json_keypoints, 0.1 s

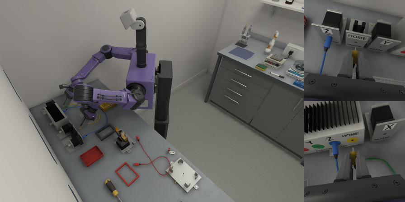R 638 46 906, 46 45 -77, 70 -71 0, 13. L 436 250 917, 47 49 -73, 72 -70 0, 14. Base. Camera -53 1027 1933, 2 -72 -69, -100 -5 3
{"right": {"points": [582.8, -8.1, 998.1, 626.4, 57.7, 906.2, 649.6, 34.0, 906.3]}, "left": {"points": [379.4, 191.3, 1005.2, 448.3, 238.3, 917.3, 424.2, 261.7, 917.3]}, "base": [0.0, 0.0, 0.000]}

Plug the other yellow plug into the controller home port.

{"right": {"points": [583.0, -7.9, 997.5, 631.1, 53.2, 905.6, 645.1, 38.9, 905.6]}, "left": {"points": [382.7, 194.3, 1002.1, 446.6, 246.0, 914.1, 432.3, 260.0, 914.2]}, "base": [0.2, 0.0, 0.000]}
